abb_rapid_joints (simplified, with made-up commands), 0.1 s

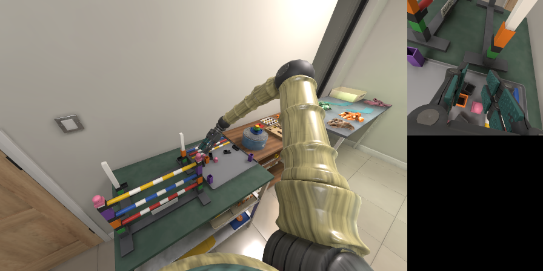R joints 128 42 5 89 13 -56 53, 737 -405 132, -1 71 -71, 100 3 1, 36. Torso joints 678. Base. Camera 126 -47 743, 71 -41 -57, -51 -86 0
MoveAbsJ [128.0,42.0,4.7,89.1,12.6,-56.5,52.6], v10, fine, tool0;
g_MoveTo 36.2;
Set_torso [677.7];
Set_base [0.0,0.0,0.0];

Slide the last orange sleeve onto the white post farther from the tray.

MoveAbsJ [126.8,43.4,3.9,88.7,12.3,-55.9,51.3], v300, fine, tool0;
